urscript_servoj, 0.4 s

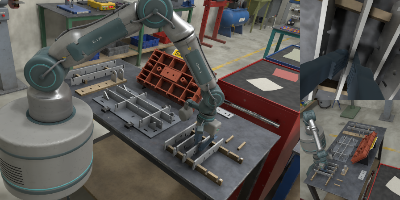R joints 59 49 95 0 36 -44, 329 -506 23, 0 0 -100, 26 97 0, 6. Torso joints 255. Base. Camera -545 -656 692, 80 36 -49, 47 -88 12
servoj([1.0368, 0.8546, 1.6586, -0.0027, 0.6269, -0.7757])
rq_move(239)
set_torso([0.255])
set_base([0.000, 0.000, 0.0000])

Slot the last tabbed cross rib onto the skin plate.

servoj([1.0359, 0.8062, 1.6680, -0.0031, 0.6654, -0.7741])
rq_move(255)
set_base([0.000, 0.000, 0.0001])
